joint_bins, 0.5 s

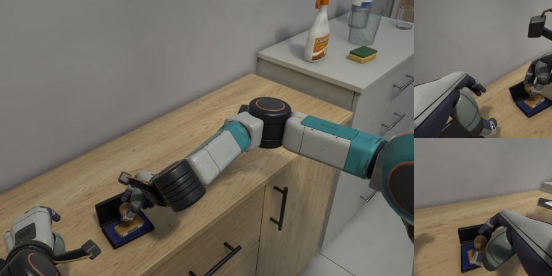R joints 101 31 -84 100 43 -108 148, 671 -142 81, 55 12 -83, 21 -98 0, 36, tips 15 22 122, 24 73 123, 6 72 123, -8 32 77, -19 32 70. L joints 89 22 -52 60 98 -57 -17, 743 4 136, 5 -52 -85, -65 63 -43, 60, tips 15 -10 122, 23 -85 123, 6 -85 123, -9 -31 78, -18 -32 70. Torso joints 223. Camera 396 440 689, 14 -81 -57, -99 -17 0

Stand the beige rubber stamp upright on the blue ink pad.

163 148 123 167 166 110 141 152 128 120 128 127 137 128 128 138 128 128 128 128 128 128 128 128 128 128 128 128 128 128 165 128 128 128 128 128 128 128 128 128 128 128 128 128 128 128 127
